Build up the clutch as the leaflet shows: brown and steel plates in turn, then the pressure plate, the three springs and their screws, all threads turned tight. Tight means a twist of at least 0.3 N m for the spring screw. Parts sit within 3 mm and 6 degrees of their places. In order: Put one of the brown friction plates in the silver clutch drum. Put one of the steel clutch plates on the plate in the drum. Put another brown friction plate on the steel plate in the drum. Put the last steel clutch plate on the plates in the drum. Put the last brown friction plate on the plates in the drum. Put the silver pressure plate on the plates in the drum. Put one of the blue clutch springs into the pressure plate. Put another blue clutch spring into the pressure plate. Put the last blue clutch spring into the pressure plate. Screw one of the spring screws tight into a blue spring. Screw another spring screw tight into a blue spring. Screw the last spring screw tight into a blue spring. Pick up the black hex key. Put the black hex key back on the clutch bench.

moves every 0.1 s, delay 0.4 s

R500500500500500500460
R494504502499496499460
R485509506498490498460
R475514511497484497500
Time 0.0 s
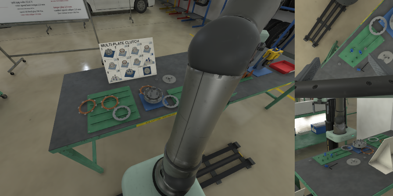C549 R595573363504600502408503540110e532527296

R468519514495479497500
R463522515494476496500
R461523516494474496460
R461522517495473496460
R461523518495473496487
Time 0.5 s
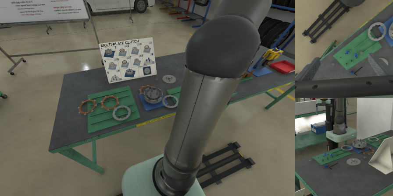C549 R587578367507600499403507522096e530526294

R460524517494473496500
R460524517494474495500
R460523518494474495500
R460523518495473496500
R460524518495473496500
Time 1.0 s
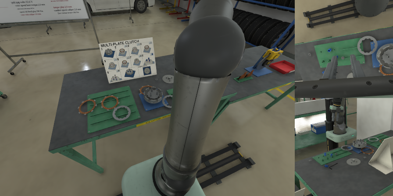C549 R565591376517598494405515471029e525526294

R460523518494474496500
R461523519494474496500
R460523519495473496500
R460523519495473496500
R459524519494473496500
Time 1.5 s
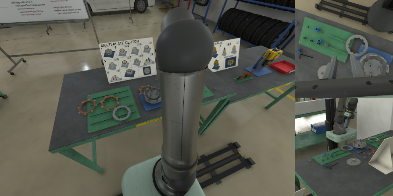C549 R543604386529595495434517427029e518528300

R460524519494473495500
R460523519495474496500
R460523519495474496500
R459524520494473496500
R459524519494473496500
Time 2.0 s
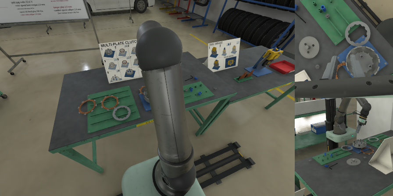C549 R521617396538592502481510402029e508534308

R460523519495474496500
R463521518496475496500
R465520516496478496500
R475519513496483497500
R487520510497488499500
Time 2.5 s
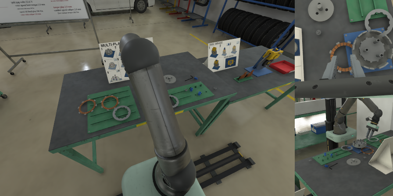C549 R498630407542590513531498405029e497542318

R498519508499494500500
R503517505
R504512502
hold
hold
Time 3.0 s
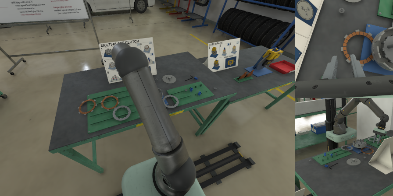C549 R485641414542589520560490421029e490551325

R500500500
hold
R504506502
R510516504
R514522505500500499500
R514522504
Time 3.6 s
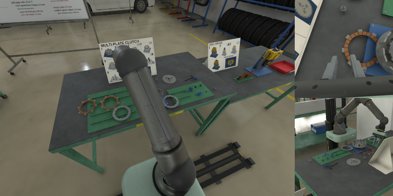C549 R486645415542589521561490421029e490553327

R511519504500501500500
R508516503
R505512502
R504507501
R503505502
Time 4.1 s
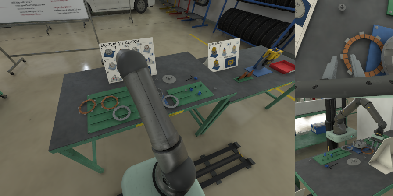C549 R492654417542588520560489421029e490556330

R502504501
R501503501
hold
hold
R501502500499500500472
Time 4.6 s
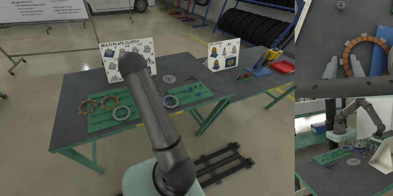C549 R494659418542588520560489421029e489559332

hold
hold
hold
hold
hold
R499496503
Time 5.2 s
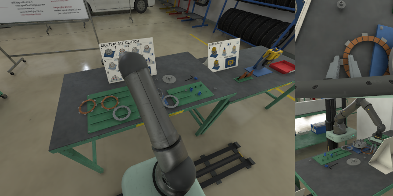C549 R494660418542589520560489421018e490559333

R497492506
R493492512
R491495517
R491498520
R492496518
R495487510
R498476503501499500500
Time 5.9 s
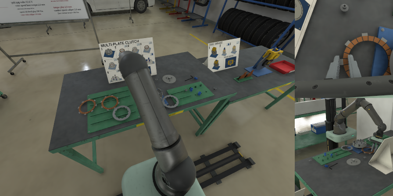C549 R493657421542589520560489421018e490561334

R500467498
R501463494500498500500
R505467484501494500500
R509475473502490501500e517459468
R511482464503486502500
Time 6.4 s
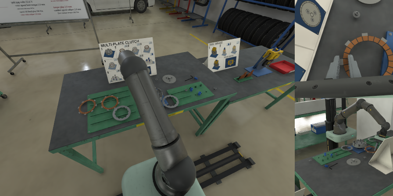C549 R489651428542588520560489421018e490564337

R512487459503484502500
R512489457502484502500
R512490459502485502500
R511491462502486502500
R509493467502488501500
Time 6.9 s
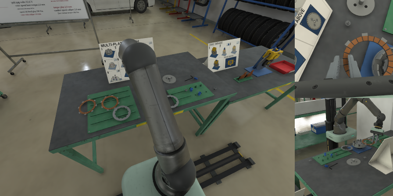C549 R493636417537588529572493431018e497546322

R506500476501491501500
R504507485501495501500
R502512494500498500500
R501513498500499500500
R500509500
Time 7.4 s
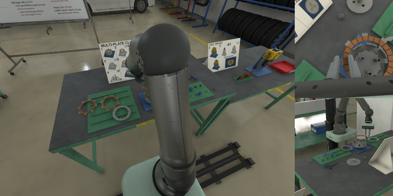C549 R499630396523587543588499453018e510529299

hold
hold
hold
R500505500
R500510500
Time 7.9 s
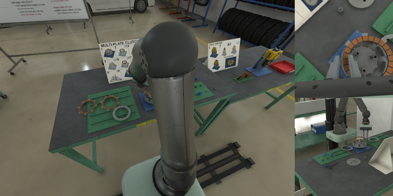C549 R500636392520587545591500458018e511529298

R499512501
R499512500
R500511500
R500508500
R500506500499500500500
